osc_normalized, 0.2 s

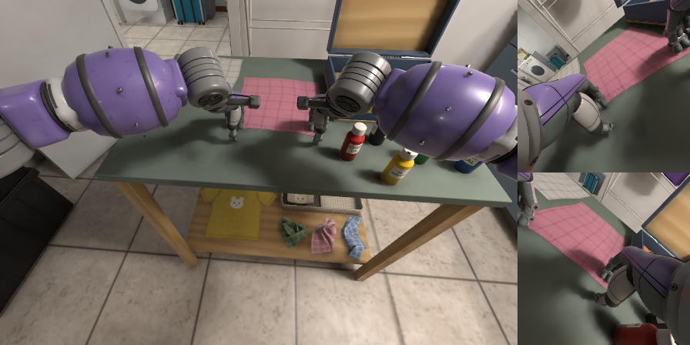R 622 -99 15, 0 0 -100, 100 6 0, 32, tips 15 23 124, 21 72 125, 4 69 125, -12 71 122. L 616 101 15, 0 0 -100, -100 5 0, 32, tips 15 -23 124, 21 -70 125, 4 -70 125, -13 -71 121. Base. Head 5 52. Camera 189 7 394, 61 5 -79, 9 -100 0

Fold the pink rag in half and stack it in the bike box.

[-0.021, 0.005, -0.003, 0.000, 0.000, 0.000, 0.35, 0.000, 0.000, 0.000, 0.000, 0.000, 0.000, 0.000, 0.000, 0.000, 0.000, 0.000, 0.000, -0.017, -0.001, 0.000, 0.000, 0.000, 0.000, 0.34, 0.000, 0.000, 0.000, 0.000, 0.000, 0.000, 0.000, 0.000, 0.000, 0.000, 0.000, 0.000, 0.000, 0.000, 0.000, 0.000, 0.000]
